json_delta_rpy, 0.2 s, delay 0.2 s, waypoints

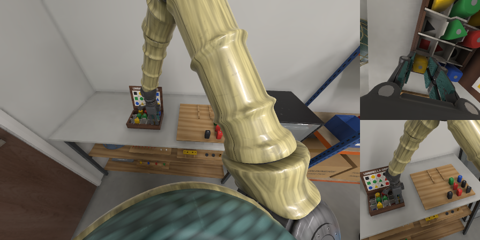R 719 -111 69, 2 -1 -100, 88 -47 3, 33. Base. Head -24 46. Camera 124 -33 660, 64 -28 -72, -41 -91 0

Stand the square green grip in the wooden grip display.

{"arm": {"position": {"x": -1.4, "y": -1.6, "z": 21.4}, "rotation": {"roll": 0.1, "pitch": 0.4, "yaw": 0.0}, "grip": 0.40}, "base": {"forward": -0.3, "left": 0.0, "turn_left": 0.1}, "head": {"pan": 0.6, "tilt": 0.0}}
